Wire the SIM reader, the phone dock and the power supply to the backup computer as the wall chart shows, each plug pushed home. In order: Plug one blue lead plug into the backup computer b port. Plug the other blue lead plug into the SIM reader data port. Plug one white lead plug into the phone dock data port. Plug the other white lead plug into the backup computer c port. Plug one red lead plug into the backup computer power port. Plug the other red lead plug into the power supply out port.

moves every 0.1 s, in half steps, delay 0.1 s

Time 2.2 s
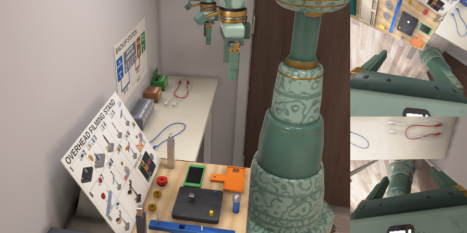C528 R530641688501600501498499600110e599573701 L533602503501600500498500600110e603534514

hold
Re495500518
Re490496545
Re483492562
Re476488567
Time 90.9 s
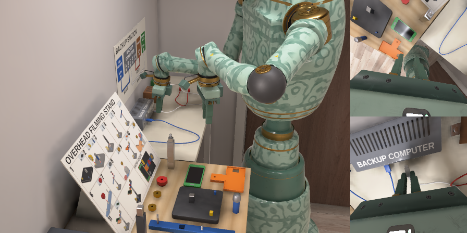C528 R476703639490599502520500598011e548660665 L521663545500600500480500598029e553602480

R489520492
R492514497
R496508499
hold
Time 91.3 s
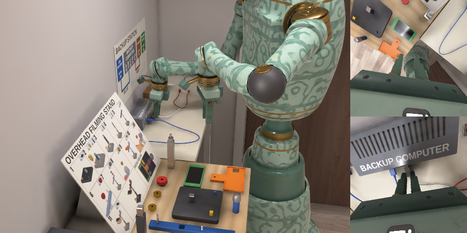C528 R474707636490599502520500598011e545660665 L521663545500600500480500598029e553602480

hold
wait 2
R498498500
R496498501
R492498501
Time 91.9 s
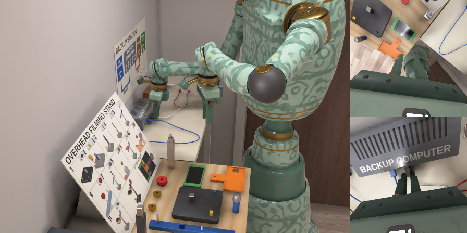C528 R473707636489599502520500598011e545659665 L521663545500600500480500598029e553602480

R490498503
R490498503
R488498502
R485498504
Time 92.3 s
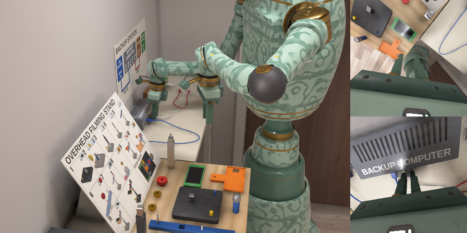C528 R472707636490600502520500598011e543659664 L521663545500600500480500598029e553602480

R483498504
R481498505
hold
R487498504
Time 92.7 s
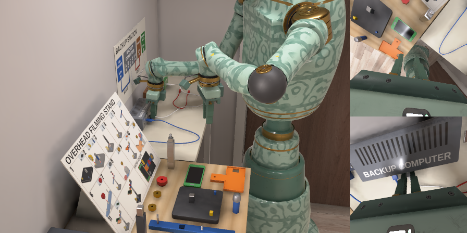C528 R471707636491600502520500598011e542658664 L521663545500600500480500598029e553602480

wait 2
R492498503
R496500501
R500500500
R504500501
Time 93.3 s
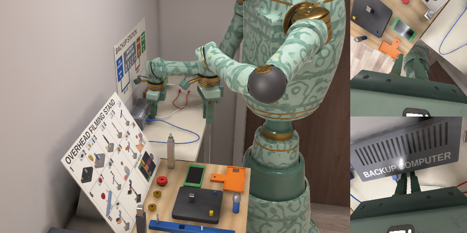C528 R471707636491600502520500598011e542658664 L521663545500600500480500598029e553602480

hold
hold
hold
R504500499500500500515
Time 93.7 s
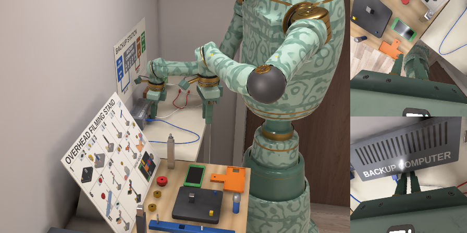C528 R471707636489599502520500598011e543659665 L521663545500600500480500598029e553602480

hold
hold
hold
R500494500
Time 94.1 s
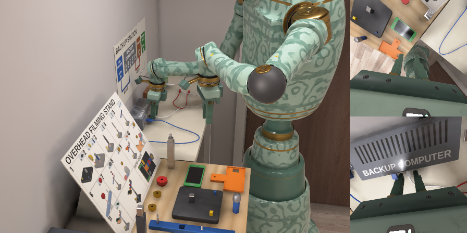C528 R471707636489599502520500598026e543659665 L521663545500600500480500598029e553602480

R500486502
R505474509500502498500
R511464520500504498500
R523462540501508494500
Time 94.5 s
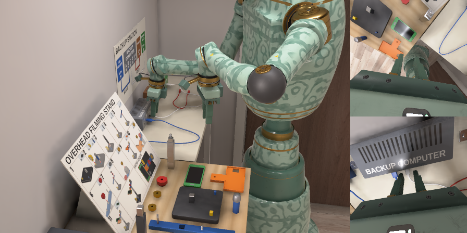C528 R472704637490599502521500598026e543659664 L521663545500600500480500598029e553602480

R535468568499514492500e527510512
R546478591497522490500
R551484606496530487500
R553490609497538490500
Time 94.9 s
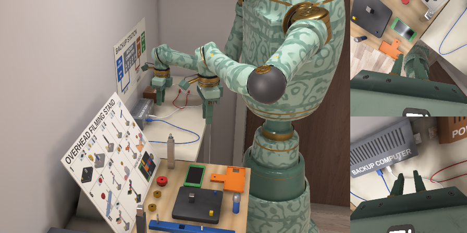C528 R479698652495600501533500595026e549661666 L521663545500600500480500598029e553602480

R549496606499550494500
R546502602499560496500
R540504599501566496500e529504506
R536508590500570498500e523502507
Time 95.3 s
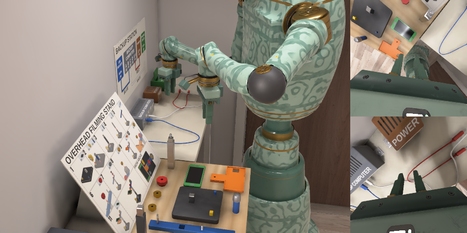C528 R489697673500600499564501576026e558663667 L521663545500600500480500598029e553602480

R529512579502572498500e516502504
R525514566500570498500
R518514555500566500500
R512512544502556500500
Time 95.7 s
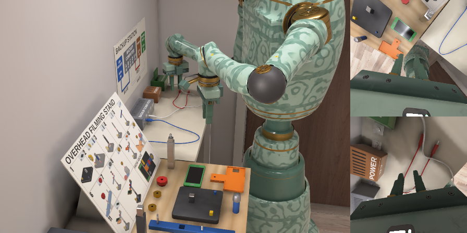C528 R495699689500600499593500536026e561663668 L521663545500600500480500598029e553602480

R508508531502540500500
R506504517502524500500
R503502507
R502500502
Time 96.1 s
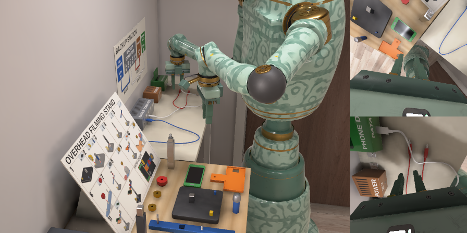C528 R496701694500600500599500511026e561663667 L521663545500600500480500598029e553602480

hold
hold
R502518500510500501500
R502536498520500503500e538502532
R502540498518498503500e534500531
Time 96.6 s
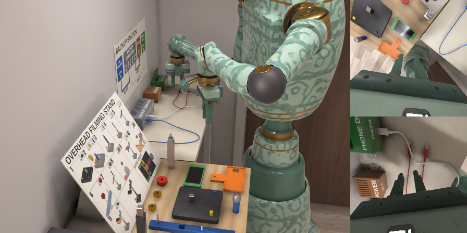C528 R496702695500600503599500511026e562663668 L521663545500600500480500598029e553602480

R502534500e519498523
R501526504e510498516
R503516508e506498513
R503506519e502498514
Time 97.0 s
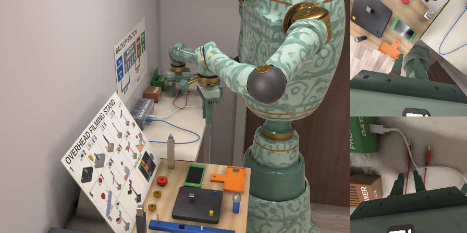C528 R497710695499599511599500511026e567663673 L521663545500600500480500598029e553602480

R504500529e503498519
R507500535e503496523
R507500537e503496523
R507500537e501496522
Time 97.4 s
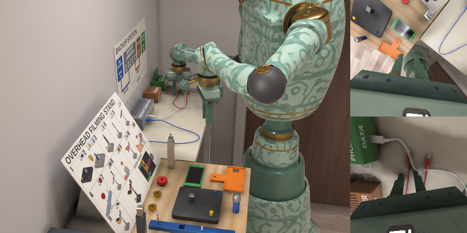C528 R498711700499599511599500511026e568663676 L521663545500600500480500598029e553602480

R505500533e501496520
R504500527
R503500521
R503504510
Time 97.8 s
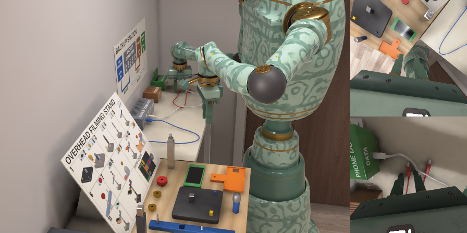C528 R499711707499599511599500512026e569662680 L521663545500600500480500598029e553602480

R501508504
hold
hold
hold
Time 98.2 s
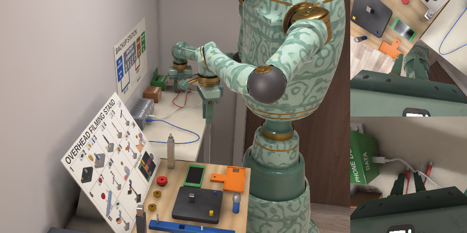C528 R499712708499599511599500511026e569662681 L521663545500600500480500598029e553602480

R500502500500500500474
R502500500
hold
R498500502
hold
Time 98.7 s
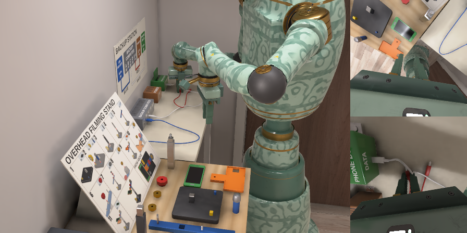C528 R499712708499599511599500511009e569662681 L521663545500600500480500598029e553602480

hold
hold
R501496492
R501496480
R499492464
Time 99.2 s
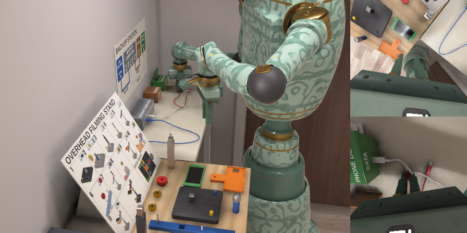C528 R499711708499599511599500511009e569662681 L521663545500600500480500598029e553602480

R497488447
R495482437500494500500
R492476432500486500500
R485470433500470500500e493502477
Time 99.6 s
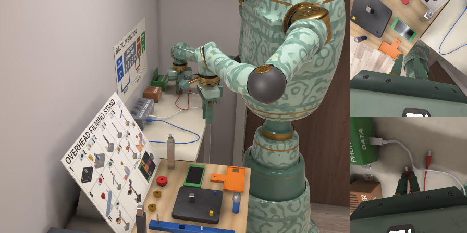C528 R498709698498599511599500513009e569663674 L521663545500600500480500598029e553602480

R480466439500454498500e489500492
R474468444500442498500
R471472447500438500500
R469484447500434500500
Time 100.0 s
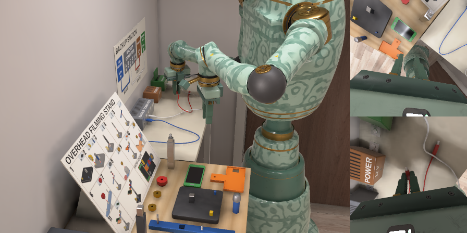C528 R494703685496599511591499542009e567663671 L521663545500600500480500598029e553602480

R471494447500434500500
R471504449498434500500
R469506449498434502500e477492537
R471508449500436502500e473490535
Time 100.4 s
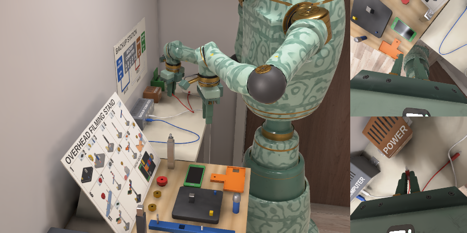C528 R488701674492599508562499579009e563663675 L521663545500600500480500598029e553602480

R474508454500442502500
R481506465498456500500
R487504476498470500500
R492500489500484502500
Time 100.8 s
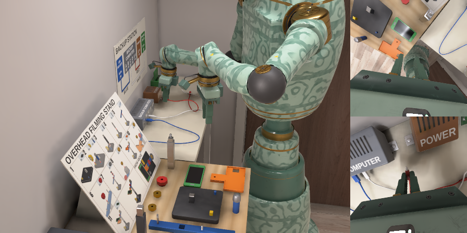C528 R483703665489599504525499597009e557661681 L521663545500600500480500598029e553602480

hold
hold
hold
R500500488
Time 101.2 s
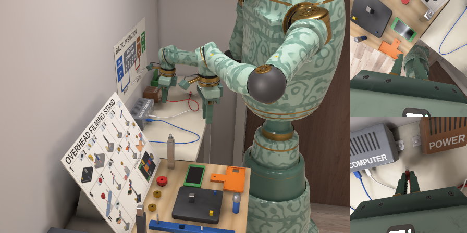C528 R481703663488599503518499598009e556660681 L521663545500600500480500598029e553602480

R495500475
R491502462
R488504458500500498500
R487512466
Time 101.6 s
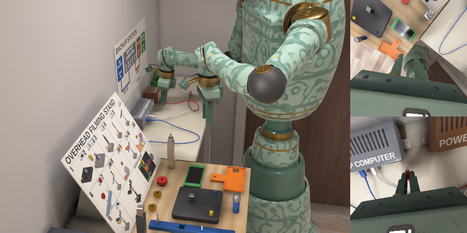C528 R480703658489599503519499598009e555661678 L521663545500600500480500598029e553602480

R485520480
R487522490
R493516495498498502500
R496508497
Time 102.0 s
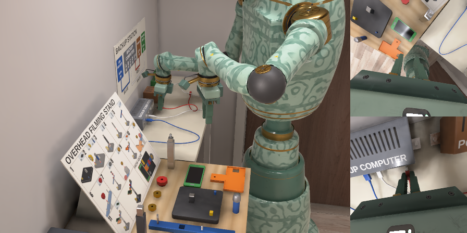C528 R477707654490599503518499598009e551661675 L521663545500600500480500598029e553602480

R500502500
hold
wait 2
R498498502
R496498501
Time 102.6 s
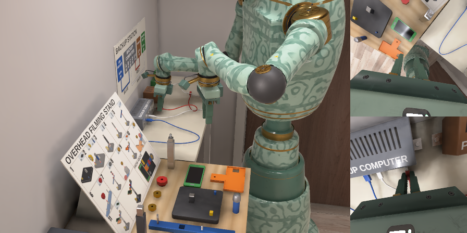C528 R477708653489599502518500598009e551660676 L521663545500600500480500598029e553602480

R492498501
R490500501
R488500502
R490498503
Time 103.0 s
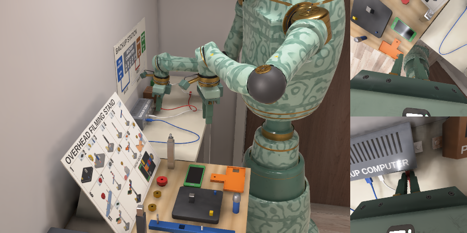C528 R475708654489599502518500598009e550660676 L521663545500600500480500598029e553602480

R486494502
R484494502
R482494501
R481494503
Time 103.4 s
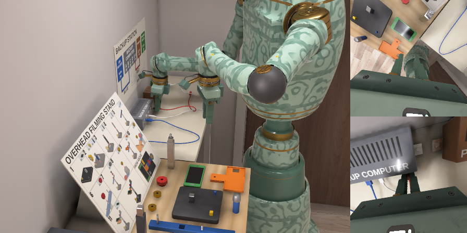C528 R474708654491600502518500598009e548660675 L521663545500600500480500598029e553602480

hold
hold
R490494501
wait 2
R494496501
R498496500
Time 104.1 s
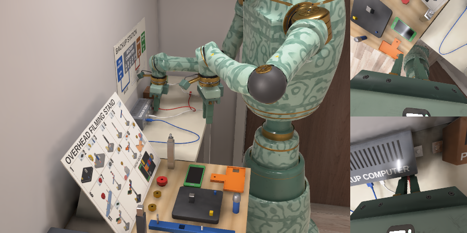C528 R473708654491600502518500598009e547659675 L521663545500600500480500598029e553602480

R500498500
R504498499
hold
hold
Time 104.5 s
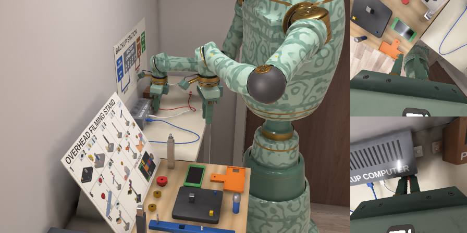C528 R473708654489599502518500598009e548659675 L521663545500600500480500598029e553602480

R504498499500500500500
hold
R502498500
hold
hold
hold
R500498500
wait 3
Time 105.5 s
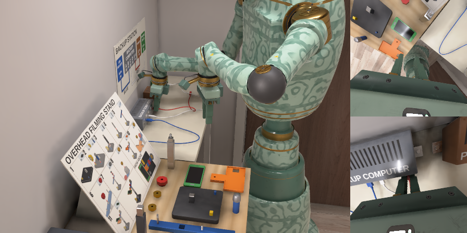C528 R473708654489599502518500598009e548659675 L521663545500600500480500598029e553602480

R502498500500500500510
R502498500500500500509
hold
R500500500
hold
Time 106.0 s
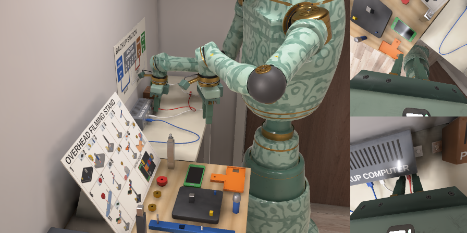C528 R473708654489599502518500598018e548659675 L521663545500600500480500598029e553602480

R502494500
R504486501
R508476503
R513464508500502498500
R531458525499506494500
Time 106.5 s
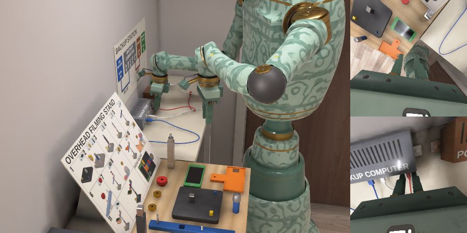C528 R474706654489599502518500598018e548660675 L521663545500600500480500598029e553602480

R552460544499510492500
R570468559497512490500
R581478570498514488500
R586492577498518488500
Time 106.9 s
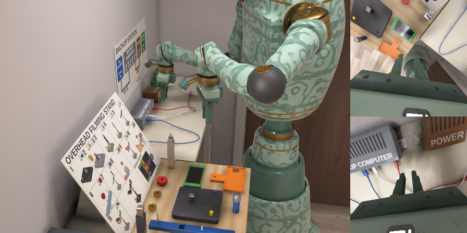C528 R483698662494600501524500597018e555661675 L521663545500600500480500598029e553602480

R586506579499520492500
R586518579499520494500
R585526581501520496500
R581528580500520498500
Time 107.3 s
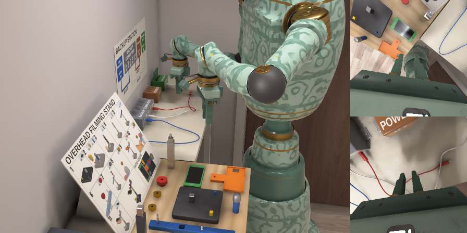C528 R501698678499600500536500593018e571662680 L521663545500600500480500598029e553602480

R578528576500520500500
R564522562500518500500
R546516543500512500500
R525508524502506498500
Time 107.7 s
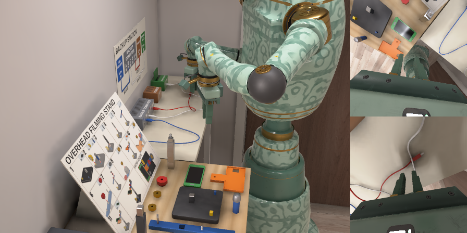C528 R516704693500600500549500587018e588658687 L521663545500600500480500598029e553602480

R510504512
R502500502
R500500500500500500500
hold
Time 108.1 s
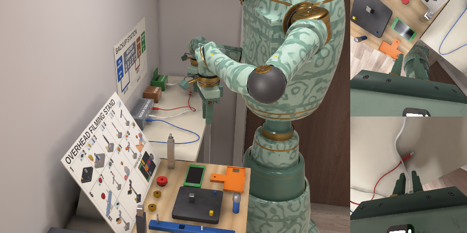C528 R520705697500600501551499586018e591657687 L521663545500600500480500598029e553602480

R498512498
R497532493
R497538493
R498530498
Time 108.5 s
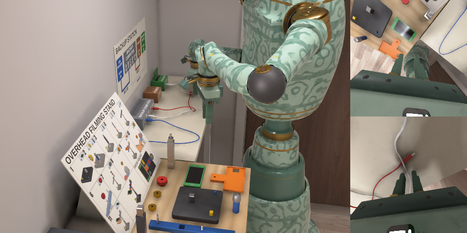C528 R519709696501600501551499586018e591658687 L521663545500600500480500598029e553602480

R500516500
hold
hold
R502500500500500500496
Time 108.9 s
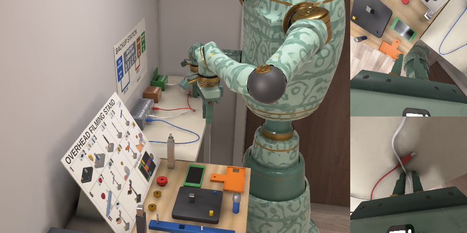C528 R519712696500600501551499586018e591658687 L521663545500600500480500598029e553602480

hold
R500500500500500500496
hold
R500498500500500500497
